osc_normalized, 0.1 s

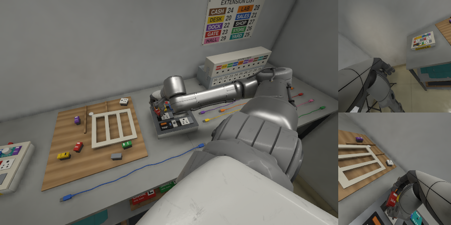R 467 -447 109, 0 0 -100, 96 -27 0, 41, tips 14 22 134, 26 78 135, 7 79 135, -11 46 60. L 406 562 310, 0 0 -100, -100 0 0, 104, tips 9 10 133, 25 -112 135, 6 -113 135, -11 -113 131. Base. Head -52 46. Camera 101 -64 641, 42 -55 -72, -79 -61 0

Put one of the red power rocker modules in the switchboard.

[0.001, -0.009, -0.010, -0.001, -0.004, -0.108, 0.50, 0.000, 0.000, 0.000, 0.000, 0.000, 0.000, 0.000, 0.000, 0.000, 0.000, 0.000, 0.000, 0.000, 0.000, 0.000, 0.000, 0.000, 0.000, -1.00, 0.000, 0.000, 0.000, 0.000, 0.000, 0.000, 0.000, 0.000, 0.000, 0.000, 0.000, 0.000, 0.000, 0.000, 0.000, 0.000, 0.000]
